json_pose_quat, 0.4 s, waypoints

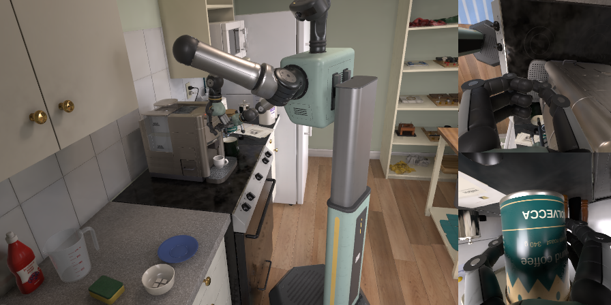R 825 -278 119, 90 -16 -42, 18 98 1, 92, tips 0 -55 145, 23 54 147, 0 55 146, -23 53 147. L 439 233 293, 6 6 -100, 92 39 8, 0, tips 0 0 145, 23 -11 108, 0 -11 109, -23 -11 108. Base. Camera -552 1174 790, 64 -65 -41, -74 -67 -9
{"right": {"position": [0.825, -0.278, 0.119], "rotation": [0.538, 0.077, 0.838, -0.046], "gripper": 0.092, "thumb": [0.000, -0.055, 0.145], "index": [0.023, 0.054, 0.147], "middle": [0.000, 0.055, 0.146], "ring": [-0.023, 0.053, 0.147]}, "left": {"position": [0.439, 0.233, 0.293], "rotation": [0.009, 0.548, 0.835, 0.043], "gripper": 0.000, "thumb": [0.000, 0.000, 0.145], "index": [0.023, -0.011, 0.108], "middle": [0.000, -0.011, 0.109], "ring": [-0.023, -0.011, 0.108]}, "base": [0.000, 0.000, 0.000]}

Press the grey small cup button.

{"right": {"position": [0.836, -0.307, 0.088], "rotation": [0.528, 0.153, 0.830, -0.098], "gripper": 0.077, "thumb": [0.000, -0.017, 0.140], "index": [0.023, 0.031, 0.146], "middle": [0.000, 0.032, 0.146], "ring": [-0.023, 0.029, 0.146]}, "left": {"position": [0.413, 0.262, 0.260], "rotation": [-0.026, 0.325, 0.945, 0.005], "thumb": [0.000, -0.001, 0.145], "index": [0.023, -0.011, 0.109], "middle": [0.000, -0.012, 0.108], "ring": [-0.023, -0.012, 0.109]}}
